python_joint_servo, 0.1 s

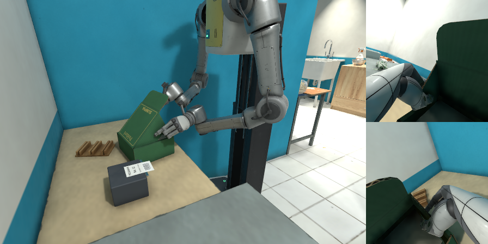R joints -1 19 -57 103 -40 -46 136, 475 18 118, 39 75 -54, 84 -53 -13, 9, tips 16 34 133, 17 71 135, 7 48 69, -11 45 62. L joints -16 13 -47 90 -89 -81 164, 415 184 116, 90 9 -43, -10 -91 -40, 0, tips 17 -41 134, 18 -58 136, 7 -48 68, -11 -47 60. Torso joints 892. Base. Camera 454 915 467, -18 -91 -38, -98 21 -2
right.servo_j([-0.018, 0.327, -0.993, 1.801, -0.699, -0.798, 2.379])
right.gripper.move(0.009)
right.move_thumb(0.016, 0.034, 0.133)
right.move_index(0.017, 0.071, 0.135)
right.move_middle(0.007, 0.048, 0.069)
right.move_ring(-0.011, 0.045, 0.062)
left.servo_j([-0.272, 0.224, -0.822, 1.564, -1.559, -1.420, 2.866])
left.gripper.move(0.000)
left.move_thumb(0.017, -0.041, 0.134)
left.move_index(0.018, -0.058, 0.136)
left.move_middle(0.007, -0.048, 0.068)
left.move_ring(-0.011, -0.047, 0.060)
torso.move(0.892)
base.move(0.000, 0.000, 0.000)

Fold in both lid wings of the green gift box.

right.servo_j([-0.015, 0.330, -0.994, 1.802, -0.692, -0.795, 2.375])
right.gripper.move(0.015)
right.move_thumb(0.016, 0.030, 0.133)
right.move_index(0.016, 0.075, 0.135)
right.move_middle(0.007, 0.047, 0.077)
right.move_ring(-0.011, 0.044, 0.069)
left.servo_j([-0.272, 0.228, -0.825, 1.568, -1.554, -1.410, 2.860])
left.move_thumb(0.017, -0.059, 0.128)
left.move_index(0.022, -0.033, 0.125)
left.move_ring(-0.011, -0.046, 0.060)
